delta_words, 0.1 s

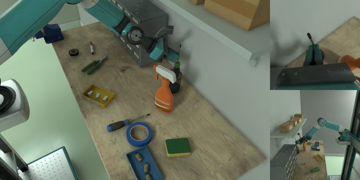R 145 525 701, 86 51 -5, -5 0 -100, 4. Camera 709, -2 71 70, 100 3 0

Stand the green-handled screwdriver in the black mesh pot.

R down 41 tipaway 0 close 4
